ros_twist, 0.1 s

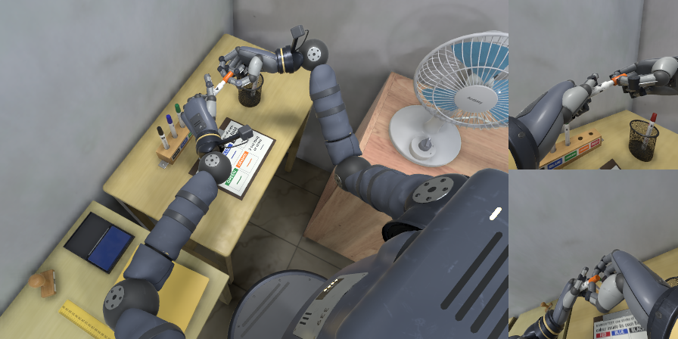R 601 -238 250, 7 95 -29, 100 -7 2, 3, tips 18 33 107, 18 57 108, 6 45 63, -10 43 56, -22 42 51. L 624 -211 183, 45 -71 -54, -82 -9 -56, 0, tips 60 -96 82, 23 -43 55, 5 -46 63, -12 -44 55, -30 -43 49. Base. Camera 192 112 869, 28 -34 -90, -72 -70 4

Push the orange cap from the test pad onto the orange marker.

right_twist: {linear: {x: 0.000, y: 0.000, z: 0.000}, angular: {x: 0.00, y: 0.00, z: 0.00}}
right_gripper: {position: 0.000}
right_thumb: {thumb_x: 0.000, thumb_y: 0.000, thumb_z: 0.000}
right_index: {index_x: 0.000, index_y: 0.000, index_z: 0.000}
right_middle: {middle_x: 0.000, middle_y: 0.000, middle_z: 0.000}
right_ring: {ring_x: 0.000, ring_y: 0.000, ring_z: 0.000}
right_little: {little_x: 0.000, little_y: 0.000, little_z: 0.000}
left_twist: {linear: {x: 0.001, y: -0.025, z: 0.006}, angular: {x: 0.00, y: 0.00, z: 0.00}}
left_gripper: {position: 0.000}
left_thumb: {thumb_x: 0.000, thumb_y: 0.000, thumb_z: 0.000}
left_index: {index_x: 0.000, index_y: 0.000, index_z: 0.000}
left_middle: {middle_x: 0.000, middle_y: 0.000, middle_z: 0.000}
left_ring: {ring_x: 0.000, ring_y: 0.000, ring_z: 0.000}
left_little: {little_x: 0.000, little_y: 0.000, little_z: 0.000}
cmd_vel: {linear: {x: 0.000, y: 0.000}, angular: {z: 0.00}}
